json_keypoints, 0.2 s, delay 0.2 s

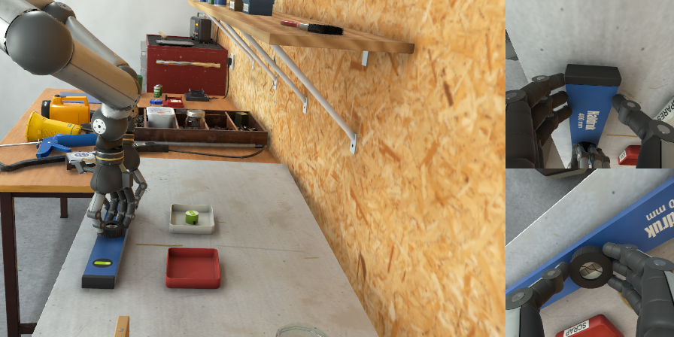R 422 -294 790, 1 0 -100, 77 63 1, 48, tips 0 -32 144, 23 24 146, 0 34 147, -23 28 146. L 484 -135 773, -9 -28 -96, 94 -35 1, 52, tips 0 36 145, 23 -35 146, 0 -34 146, -23 -29 147. Base. Camera 147 -1470 1320, 45 84 -30, 89 -45 8
{"right": {"points": [420.6, -294.1, 909.6, 395.6, -315.2, 789.2, 448.2, -272.1, 789.9], "thumb": [0.0, -31.9, 144.5], "index": [23.0, 24.4, 145.6], "middle": [0.0, 33.8, 146.6], "ring": [-23.0, 28.4, 145.8]}, "left": {"points": [495.1, -101.1, 888.2, 518.2, -147.3, 774.0, 450.3, -122.0, 773.0], "thumb": [0.0, 36.1, 144.8], "index": [23.0, -35.3, 146.3], "middle": [0.0, -34.0, 146.0], "ring": [-23.0, -29.1, 146.9]}, "base": [0.0, 0.0, 0.000]}

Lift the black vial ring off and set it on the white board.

{"right": {"points": [426.0, -295.0, 909.6, 427.2, -320.9, 789.4, 426.4, -267.6, 789.7], "thumb": [0.0, -21.7, 142.6], "index": [23.0, 25.8, 145.6], "middle": [0.0, 24.6, 145.6], "ring": [-23.0, 25.6, 146.0]}, "left": {"points": [495.9, -101.5, 885.0, 512.1, -144.3, 770.2, 456.8, -123.7, 769.9], "thumb": [0.0, 32.2, 143.9], "index": [23.0, -29.3, 145.3], "middle": [0.0, -29.0, 145.0], "ring": [-23.0, -31.6, 146.9]}, "base": [0.1, 0.0, 0.000]}
